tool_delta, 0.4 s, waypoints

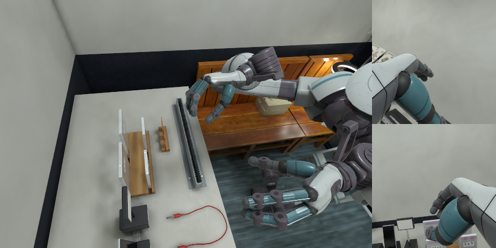R 84 447 374, -40 67 -63, -91 -39 16, 32, tips 21 32 153, 30 84 154, 6 84 155. L 174 387 150, -90 36 24, 38 41 83, 119, tips 21 14 152, 30 -130 154, 6 -130 154. Base. Camera 848, 6 80 60, 100 -8 0

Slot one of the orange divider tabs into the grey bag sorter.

R474478573518451477500t501501500i500500500m500500500 L500500500500500500500
